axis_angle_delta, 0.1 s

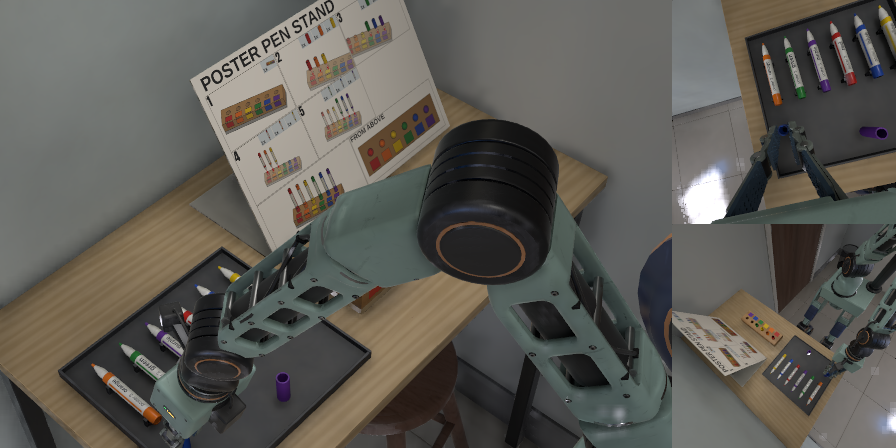R 484 200 56, 34 1 -94, 0 -100 -1, 17. Camera -75 555 1067, 46 -52 -72, -75 -67 0

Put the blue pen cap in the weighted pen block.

position: 0.0 0.0 0.2; gripper: 0.0
